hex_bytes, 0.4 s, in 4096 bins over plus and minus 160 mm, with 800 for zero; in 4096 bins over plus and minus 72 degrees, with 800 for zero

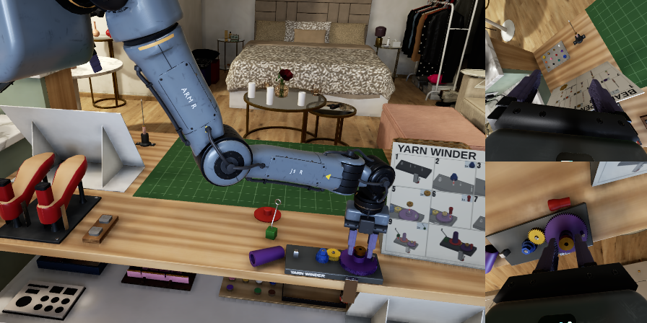R 300 598 768, 0 100 0, 97 0 -26, 34. L -497 251 1296, 0 83 56, 62 45 -65, 94. Base. Camera 661, 1 43 90, 100 -2 0

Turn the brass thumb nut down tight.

800800800800800800A3F800800800800800800000800800800
